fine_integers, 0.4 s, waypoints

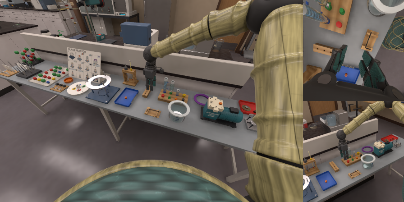R 768 4 195, -1 -1 -100, -94 33 0, 46. Base. Head 0 46. Camera 131 0 693, 70 0 -72, 0 -100 0
76793,358,19475,18138,-25511,86,4600,0,0,0,13,8007

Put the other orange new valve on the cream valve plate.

80949,15162,19301,18172,-25573,64,4600,-7,0,-5,18,8003
